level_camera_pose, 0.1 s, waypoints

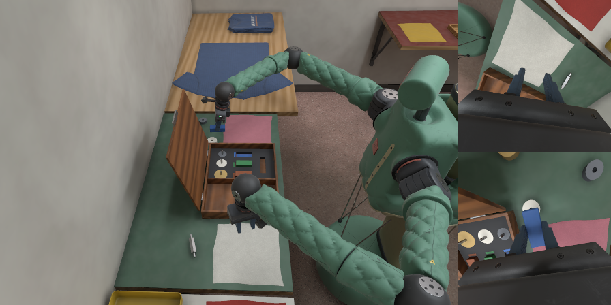R -89 1086 1279, -20 98 0, 0 0 100, 29. L 26 988 636, 0 100 0, -96 0 -29, 38. Base. Camera 1189, -2 70 71, 100 3 0
R478772570480598500500500600029 L507747409500600500404500471038 B500500500

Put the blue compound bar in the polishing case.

R489770560480598498493500600019
